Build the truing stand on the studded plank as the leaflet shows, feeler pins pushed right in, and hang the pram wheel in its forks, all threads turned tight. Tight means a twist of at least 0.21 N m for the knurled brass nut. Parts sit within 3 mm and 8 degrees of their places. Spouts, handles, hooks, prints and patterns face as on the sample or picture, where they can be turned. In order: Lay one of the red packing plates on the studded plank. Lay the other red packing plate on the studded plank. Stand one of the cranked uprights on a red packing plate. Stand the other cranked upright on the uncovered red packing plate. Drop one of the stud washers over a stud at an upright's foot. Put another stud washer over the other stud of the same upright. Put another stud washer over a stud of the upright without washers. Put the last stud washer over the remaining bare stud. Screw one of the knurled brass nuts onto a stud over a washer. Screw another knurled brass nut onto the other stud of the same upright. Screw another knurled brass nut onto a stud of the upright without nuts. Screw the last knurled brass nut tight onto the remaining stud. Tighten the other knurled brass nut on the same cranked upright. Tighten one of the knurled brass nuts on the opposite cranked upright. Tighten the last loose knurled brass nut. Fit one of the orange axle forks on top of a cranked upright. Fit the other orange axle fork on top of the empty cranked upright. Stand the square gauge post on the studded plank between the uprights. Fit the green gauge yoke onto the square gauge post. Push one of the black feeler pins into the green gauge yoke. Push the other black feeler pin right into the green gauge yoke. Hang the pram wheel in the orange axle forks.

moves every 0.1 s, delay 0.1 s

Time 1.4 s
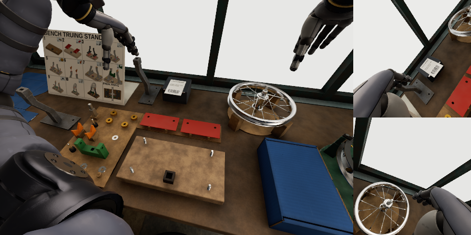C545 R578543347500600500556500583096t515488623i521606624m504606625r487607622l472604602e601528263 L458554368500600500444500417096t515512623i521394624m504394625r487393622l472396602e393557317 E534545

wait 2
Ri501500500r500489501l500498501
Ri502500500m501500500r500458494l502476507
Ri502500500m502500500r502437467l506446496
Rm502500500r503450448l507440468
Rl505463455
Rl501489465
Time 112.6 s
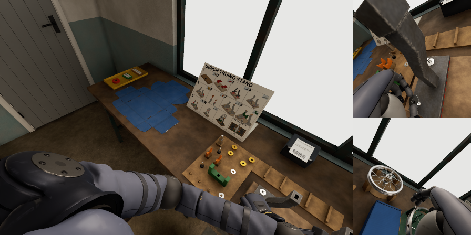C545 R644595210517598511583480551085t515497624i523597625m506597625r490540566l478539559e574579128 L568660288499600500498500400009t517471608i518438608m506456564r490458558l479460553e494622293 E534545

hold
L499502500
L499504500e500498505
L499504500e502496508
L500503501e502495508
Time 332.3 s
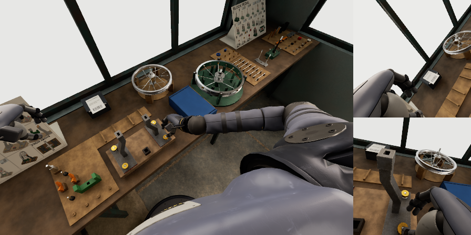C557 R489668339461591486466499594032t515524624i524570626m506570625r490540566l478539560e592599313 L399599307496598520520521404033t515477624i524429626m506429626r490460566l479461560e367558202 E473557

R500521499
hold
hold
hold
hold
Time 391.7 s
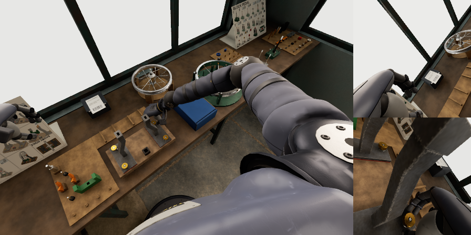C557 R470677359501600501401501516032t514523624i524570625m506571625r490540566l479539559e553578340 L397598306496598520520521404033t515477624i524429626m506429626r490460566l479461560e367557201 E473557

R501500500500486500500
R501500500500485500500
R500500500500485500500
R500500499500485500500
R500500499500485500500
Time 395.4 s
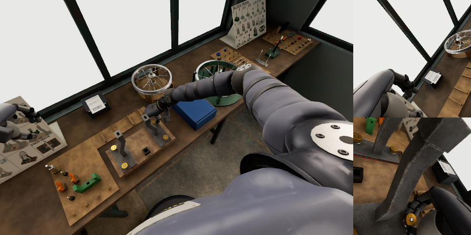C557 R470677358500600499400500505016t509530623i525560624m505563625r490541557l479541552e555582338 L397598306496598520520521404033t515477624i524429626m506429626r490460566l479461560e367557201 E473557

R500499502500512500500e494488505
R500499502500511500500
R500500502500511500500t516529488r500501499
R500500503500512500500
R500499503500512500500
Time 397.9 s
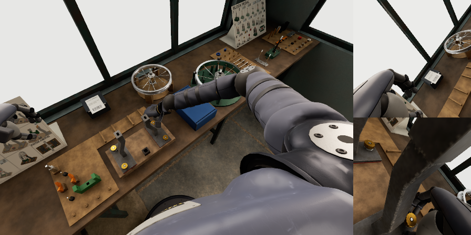C557 R470677358500600499407501536035t513521624i524570626m506571625r490540562l478540556e558584337 L397598306496598520520521404033t515477624i524429626m506429626r490460566l479461560e367557201 E473557

Ri500501500r500500502l500500502
Rt501500500r500500502
R501500502500498500500r500500502
R501499504501495500500l501500501
R500499504501493500500r500500501
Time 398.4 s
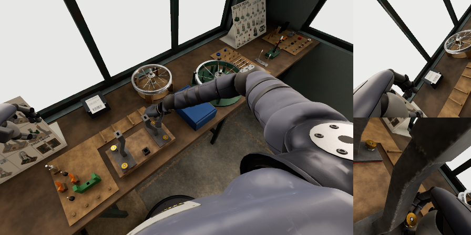C557 R470677358500600499406501534033t515523624i524571626m506571625r490540565l478539559e557584337 L397598306496598520520521404033t515477624i524429626m506429626r490460566l479461560e367557201 E473557

R500500502501492500500
R500500501500491500500
R501500501500491500500e490489505
R501499502500491500500
R500500499500490500500
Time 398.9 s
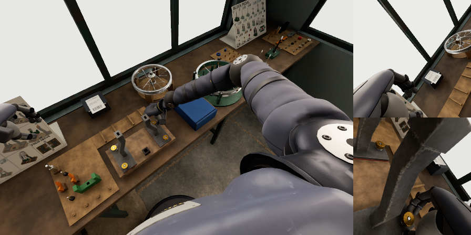C557 R471677359500600501402500519033t515523624i524571626m506571625r490540566l479539559e552577341 L397598306496598520520521404033t515477624i524429626m506429626r490460566l479461560e367557201 E473557

R500499499500489500500
R501500499500489500500
R501500500500489501500
R500500500500489501500
R500500500500489500500
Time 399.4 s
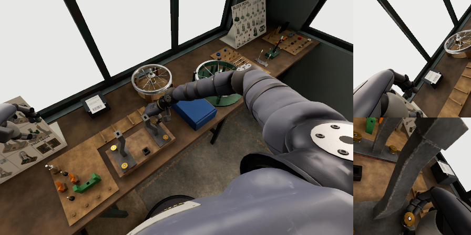C557 R471677359500600500400500500033t515523624i524571626m506571625r490540566l479539559e555583338 L397598306496598520520521404033t515477624i524429626m506429626r490460566l479461560e367557201 E473557

R499500500500489500500
R500500500500489500500
R500500500500489500500
R500500500500489500500
R500500500500490500500
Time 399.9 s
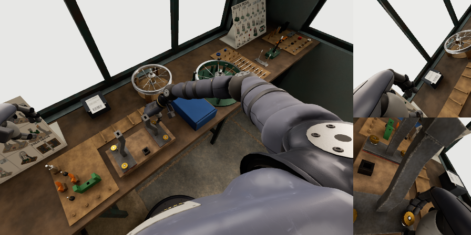C557 R470677359499600500402500479033t515523624i524571626m506571625r490540566l479539559e553588336 L397598306496598520520521404033t515477624i524429626m506429626r490460566l479461560e367557201 E473557

R500500500500490500500
R500500500500490500500
R500500500500491500500
R501500500500491500500
R500500499500491500500
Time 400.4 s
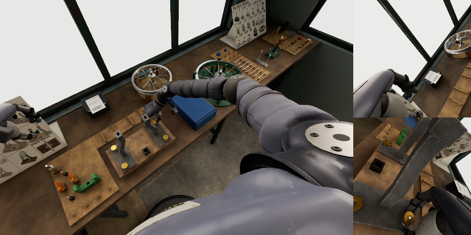C557 R471677359499600500407499462033t515523624i524571626m506571625r490540566l479539559e550590335 L397598306496598520520521404033t515477624i524429626m506429626r490460566l479461560e367557201 E473557

R500500500500492500500
R500500500
R500499500500498500500
hold
hold
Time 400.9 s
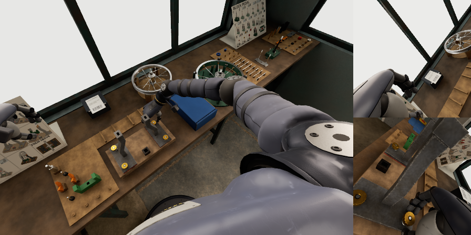C557 R471677359499600500412499453033t515523624i524571626m506571625r490540566l479539559e547591334 L397598306496598520520521404033t515477624i524429626m506429626r490460566l479461560e367557201 E473557

R500501499500500499500t500501501i500497500m500498501
R499501498500499498500t500504501i500494500m500496501
R499500498t500505500i500494500m500495500
Rt500506500i500494500m501494500
Rt500506500i500494500m501494500
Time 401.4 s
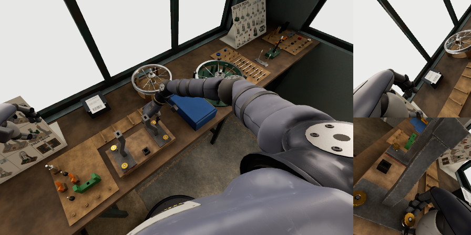C557 R470677359501600500412501452025t515526625i524565626m506566626r490540566l479539559e546590334 L397598306496598520520521404033t515477624i524429626m506429626r490460566l479461560e367557201 E473557

R500500500501501500500t500501500i500496500m500494500
R500500500501505500500t501507498i499496498m500497498e505496502
R501500500500509500500t502521493i498490496m499492495r500500498l500500498
R501500500500511500500t504533487i497485494m499487493r500500497
R500500500500512501500t505535486i497483494m499484493r500500497l500500497
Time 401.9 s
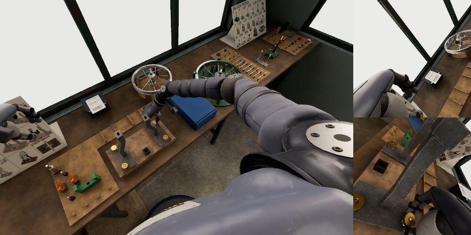C557 R471678359501600500408501460019t513528624i524563625m506563625r490540565l479539558e548589335 L397598306496598520520521404033t515477624i524429626m506429626r490460566l479461560e367557201 E473557

R500499500500513501500t507533486i497483494m499484493r500500497
R499499500500514500500r500500497l501501498
R499499501500514500500t510533486m499483492r500500497l501501498
R499499501500515500500e506490505
R499499502500515500500t510533486r500501497l500500498
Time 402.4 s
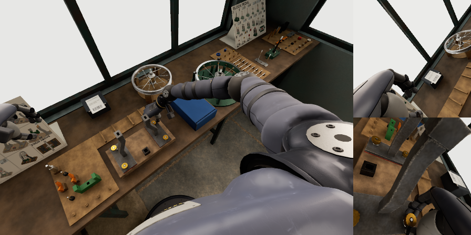C557 R470678358501600500401501483017t513529624i523560625m506564625r490540560l479540555e553588336 L397598306496598520520521404033t515477624i524429626m506429626r490460566l479461560e367557201 E473557

R500500503501515500500
R500500503501516500500i498487495r500501497l500500498
R500499504501516500500
R500499504500515500500e489477510
R500500505500514500500t512533486m499480491r499501499l500501499e489480508
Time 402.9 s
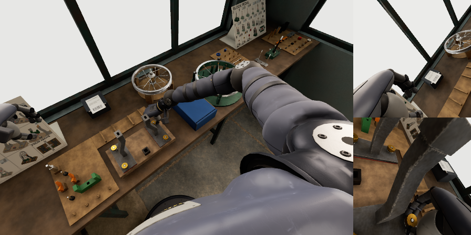C557 R470678358501600500401501510017t510530624i524558625m506565626r490541557l479540552e554581339 L397598306496598520520521404033t515477624i524429626m506429626r490460566l479461560e367557201 E473557

R500500504500513500500e498494502
R500499504500513499500
R500499504500513499500t515533486r500502499
R501499504501513500500
R501499504501509500500t517533486m498479490
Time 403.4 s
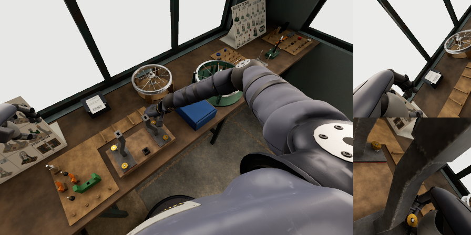C557 R470678357501600499405501531016t508530623i524557624m507565626r490543556l478541551e554580339 L397598306496598520520521404033t515477624i524429626m506429626r490460566l479461560e367557201 E473557

hold
Rt518533486
hold
R500500500500500500500t519533485
hold
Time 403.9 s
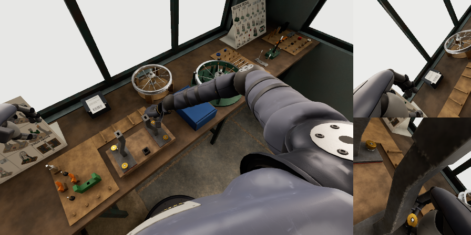C557 R470678358501600499406501535016t508530623i524557624m507565626r490543556l478541551e557583338 L397598306496598520520521404033t515477624i524429626m506429626r490460566l479461560e367557201 E473557

Rt520534485m498478490
hold
R500500501t518533486m500480490
Rt510516496i498495498m502490496
Rt486487504i501502501m502501501
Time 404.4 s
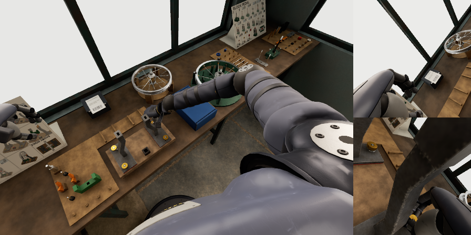C557 R470678357500600499406500535000t528547619i523555624m505563625r490543556l478541551e557583338 L397599306496598520520521404033t515477624i524429626m506429626r490460566l479461560e367557201 E473557

Rt484480506i501503501m500505501
Rt485480505i501504501m500507501
Rt486481503i501505500m500506500
Rt488475503i501510500m500507500r500498502l500499502
Rt488481501i500509500m500503500r500499504l500499503 L502500502
